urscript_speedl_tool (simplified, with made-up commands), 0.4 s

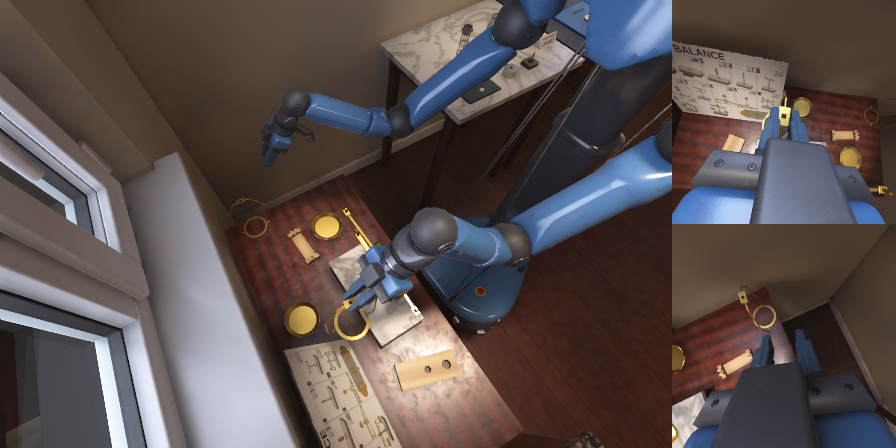R -268 797 679, -56 82 -13, -24 -1 97, 33. L -6 658 187, -60 74 -29, -43 0 90, 15. Base. Camera 1054, -6 88 48, 100 6 0

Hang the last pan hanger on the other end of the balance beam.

right: speedl(in_tool([0.000, 0.000, 0.000, 0.00, 0.00, 0.00]), a=5)
right: rq_move(164)
left: speedl(in_tool([0.000, 0.000, 0.000, 0.00, 0.00, 0.00]), a=5)
left: rq_move(254)
set_base([-0.039, 0.012, 0.437])
